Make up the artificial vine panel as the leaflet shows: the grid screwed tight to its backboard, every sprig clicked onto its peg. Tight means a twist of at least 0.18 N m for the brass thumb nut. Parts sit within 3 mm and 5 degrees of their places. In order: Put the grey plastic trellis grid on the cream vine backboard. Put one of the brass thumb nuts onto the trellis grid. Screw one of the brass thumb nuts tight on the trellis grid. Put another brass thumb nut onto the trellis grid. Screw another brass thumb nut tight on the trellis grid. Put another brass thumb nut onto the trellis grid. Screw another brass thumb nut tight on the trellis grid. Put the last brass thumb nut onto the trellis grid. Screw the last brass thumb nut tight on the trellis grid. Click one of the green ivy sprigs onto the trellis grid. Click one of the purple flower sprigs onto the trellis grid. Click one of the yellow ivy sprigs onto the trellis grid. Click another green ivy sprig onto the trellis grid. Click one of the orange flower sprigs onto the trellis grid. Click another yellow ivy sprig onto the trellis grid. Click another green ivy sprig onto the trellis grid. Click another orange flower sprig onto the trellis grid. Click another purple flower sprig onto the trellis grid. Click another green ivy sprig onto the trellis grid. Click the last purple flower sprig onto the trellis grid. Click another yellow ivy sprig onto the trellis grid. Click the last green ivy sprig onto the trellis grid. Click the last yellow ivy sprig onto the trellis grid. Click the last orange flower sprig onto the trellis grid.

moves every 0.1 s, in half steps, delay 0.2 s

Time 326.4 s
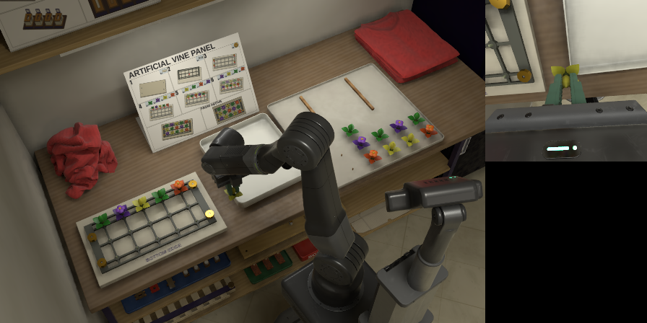C552 R470854498500600500589500545012e521734449

R394496463
R395496466
R397498465
R396498464
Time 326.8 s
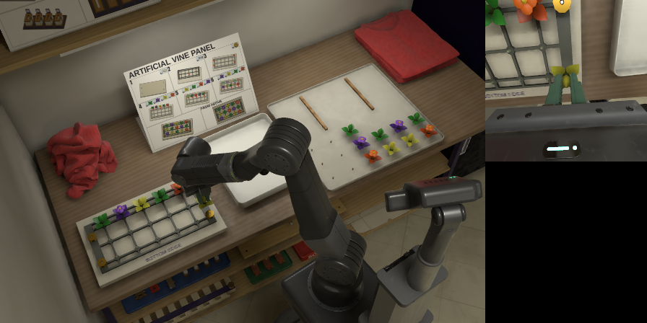C552 R447853490500600500589500545012e509738448

R396496464
R397496465
R398496463
R398496463
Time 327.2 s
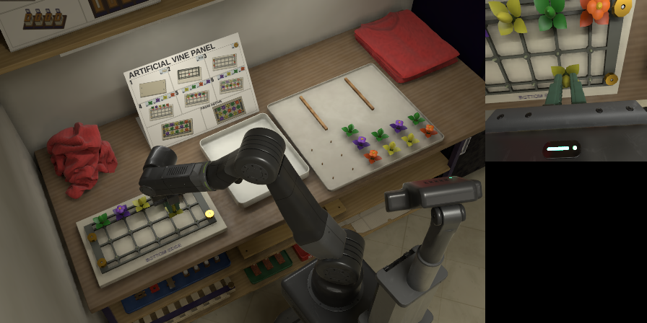C552 R424853482500600500589500545012e496744447

R397496465
R397496465
R397496465
R400496464
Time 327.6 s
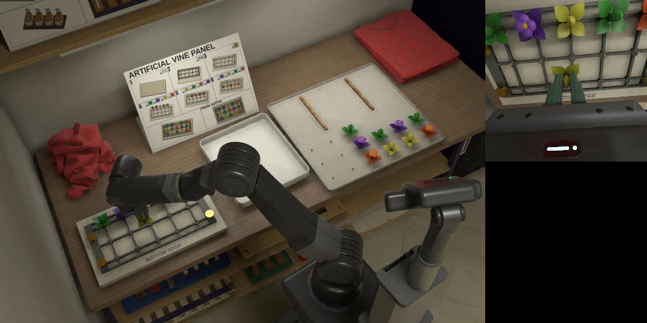C552 R402852474500600500589500545012e482753444

R409500468
R423506472
R453514483
R482518492
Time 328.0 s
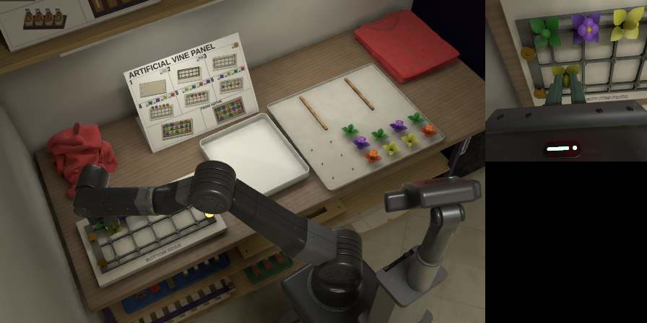C552 R381853467500600500589500545012e468766441

R498512499
R503504499499500502500
hold
hold
